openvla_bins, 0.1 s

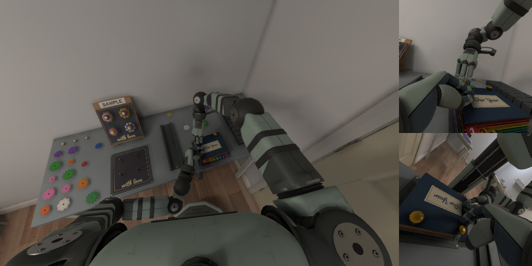R 3 26 721, 0 54 84, -15 83 -54, 28, tips 12 19 104, 20 60 105, 5 59 105, -8 34 56. L 14 82 686, 73 -29 62, 50 85 -19, 0, tips 13 -35 104, 20 -41 105, 5 -40 104, -9 -35 50. Base. Head -6 57. Camera 685, 0 -54 -84

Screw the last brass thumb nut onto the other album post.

128 128 128 128 107 96 88 128 128 128 128 128 128 128 128 128 128 128 128 128 128 128 128 128 128 1 128 128 128 128 128 128 128 128 128 128 128 128 128 128 128 128 128
